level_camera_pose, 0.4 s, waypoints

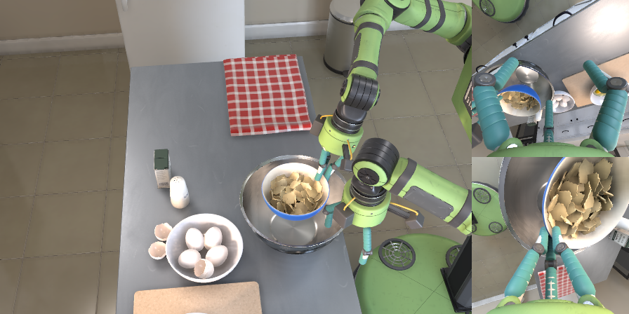R 176 1026 805, -26 95 -17, -79 -31 -53, 8. L 218 968 605, 0 100 0, 8 0 -100, 102. Camera 2145, -1 77 64, 100 2 0
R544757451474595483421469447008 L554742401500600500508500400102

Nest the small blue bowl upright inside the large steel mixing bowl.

R544775451473595482422468447000 L555742401
